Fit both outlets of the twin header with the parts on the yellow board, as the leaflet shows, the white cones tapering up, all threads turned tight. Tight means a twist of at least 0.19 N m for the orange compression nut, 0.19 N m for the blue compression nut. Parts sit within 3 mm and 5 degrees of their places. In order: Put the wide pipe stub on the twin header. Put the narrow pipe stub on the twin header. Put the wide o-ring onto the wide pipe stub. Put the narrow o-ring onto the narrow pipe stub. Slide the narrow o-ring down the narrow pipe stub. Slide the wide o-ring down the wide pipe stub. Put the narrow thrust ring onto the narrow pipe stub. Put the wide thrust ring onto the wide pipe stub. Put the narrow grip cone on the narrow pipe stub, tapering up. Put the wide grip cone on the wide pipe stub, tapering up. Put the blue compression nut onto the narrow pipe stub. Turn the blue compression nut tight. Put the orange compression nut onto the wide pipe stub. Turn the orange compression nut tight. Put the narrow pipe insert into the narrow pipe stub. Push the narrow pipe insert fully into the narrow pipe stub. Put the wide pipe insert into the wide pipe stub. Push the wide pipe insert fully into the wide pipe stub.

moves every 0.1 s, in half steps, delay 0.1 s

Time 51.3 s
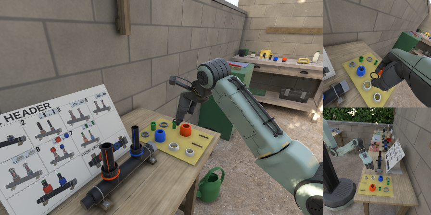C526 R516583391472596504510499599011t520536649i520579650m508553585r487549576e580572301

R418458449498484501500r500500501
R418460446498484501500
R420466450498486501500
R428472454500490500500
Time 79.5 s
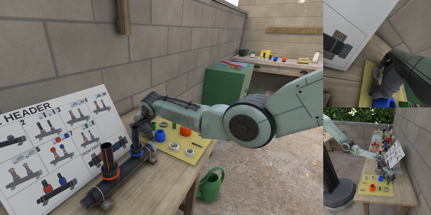C526 R483623420520597514445499583023t522527629i522586630m508553590r487548580e550548328

Rt500498500i500500501
Rt500500499i500499500m500500498r500500498
Rm500499496r500500496
R500496500499500498500t500502500i500498500
R500488500i500498500m500500496r500500496
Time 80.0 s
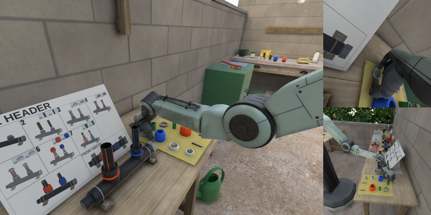C526 R483623420520597514445499583022t522528628i522585630m508552587r487549577e550548328

R500476500m500500497r500501497
R502464499t500502499i500498499m500501497
R502446493500502500500
R508434484500504500500m500500499r500500499
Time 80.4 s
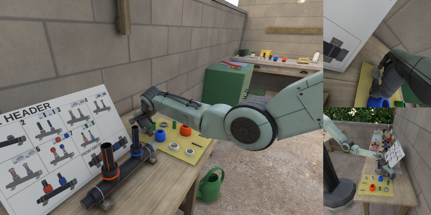C526 R483616420520597514445499583021t522528628i523584630m508553583r487549574e551549328

R513432468500508500500i500498500
R519430456499510498500
R523430443499512498500
R523428433499514498500
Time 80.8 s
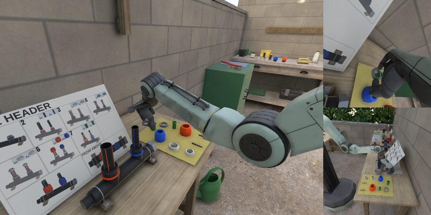C526 R486601412520597513450499586021t522529628i522584631m508553582r487549573e554555322

R518428427499516498500
R510426423499518498500
R493428423499518498500
R474432425498516497500
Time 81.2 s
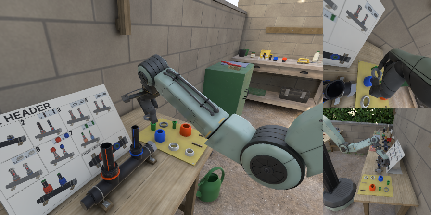C526 R489585396521597511460498592021t522529628i522584631m508553582r487549573e556560313

R462440426498514497500
R458452427499512498500
R467470435499508498500
R482486449499506498500
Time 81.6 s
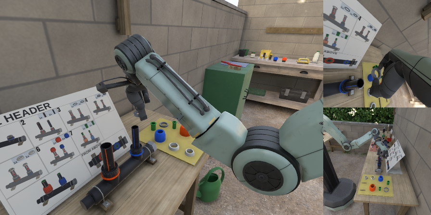C526 R482573379522597509469499595021t522529628i522584631m508553582r487549573e548558309

R493494470
R497498490
hold
hold
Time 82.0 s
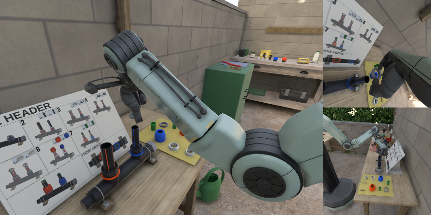C526 R480572374523597508471499596021t522529628i522584631m508553582r487549573e546557306

R500502497
R500510487497500500500
R499520476
R501530477
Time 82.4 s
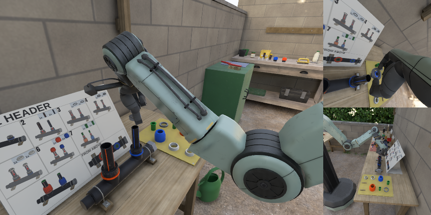C526 R480574372523597507471500596021t522529628i522584631m508553582r487549573e546558305

R502536486
R501532494
R499524498
R500516500499500506500
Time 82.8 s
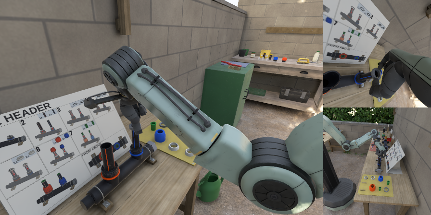C526 R480581369523597507471501596021t522529628i522584631m508553582r487549573e549560303

R500510500497500510500
R503508500497500512500
R503508500496500515500
R503510500495500516500t500501501i500497499
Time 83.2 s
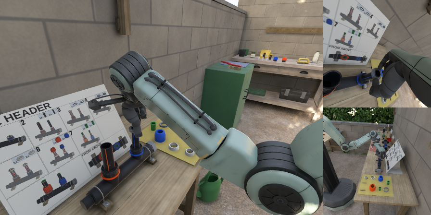C526 R480583369516599505471500596021t522529628i522584631m508553582r487549573e552562302

R501508502494500519500
R503510500494500519500
R503510500494500519500
R503510500494500519500
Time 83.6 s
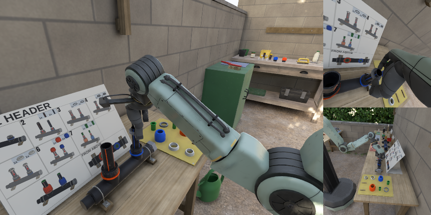C526 R480585369502600500471500596021t522528629i523584630m508553582r487549573e557565302

R503510500494500519500
R503510500494500519500
R501510502494500519500t501503499
R502512503494500519500i500498500
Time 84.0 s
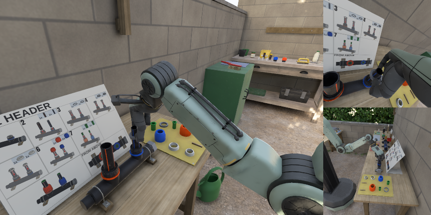C526 R480588369488599496471500596019t522529629i523582630m508553582r487549573e564568301

R503510500494500522500t500502499
R503510500494500519500t499500500m500500507r500499507
R500506500497500512500t500503500i501496500
R500502500t500504500
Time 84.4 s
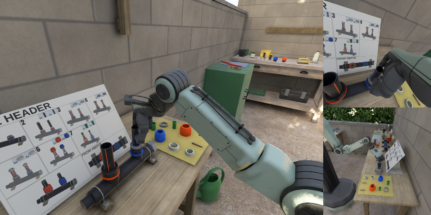C526 R479590369474596492471500596016t522531628i523581630m508552586r487548577e570570299

Rt500504500i500496500
Rt500503500i500496500
Rt500502500i500496500
Rt500496500i499505500
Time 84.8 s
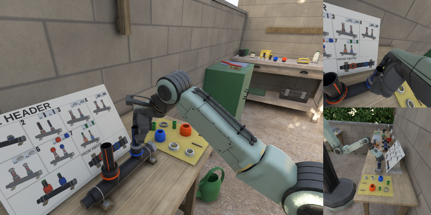C526 R479590369473596492471500596010t522535629i523576630m508552589r487548580e571571299

Rt500490502i499511500
R503498500t500486501i498516499
R507496502t499489502i498512502
R511496504t499495501i499506502
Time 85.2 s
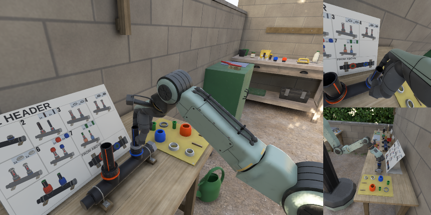C526 R480589369473596492471500596027t522524630i522588630m508553589r487548580e571571299

R516494505
R521492512i500499500
R529492526i500499500
R537498547500502503500
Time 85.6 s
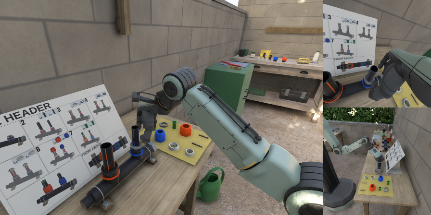C526 R484588371473596492471500596032t521521631i521592632m508553589r487548580e572571299

R542506573499504506500
R545514591499504506500
R543518602499506506500
R539522603498508507500
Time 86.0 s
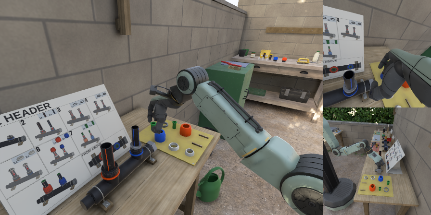C526 R493590388470595492473500596031t521521631i521591632m508553589r487548580e575570304

R537526604499508508500
R535528604500508507500
R533530605500508507500
R532534603500506507500
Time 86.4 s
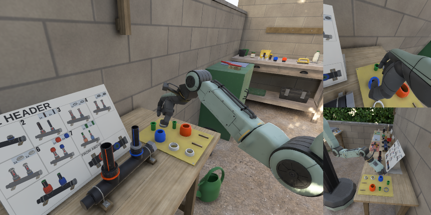C526 R500595411464593491478501598031t521521631i521591632m508553589r487548580e575567315

R531538602500506507500
R527540597500508507500
R523542588
R519542576502506503500
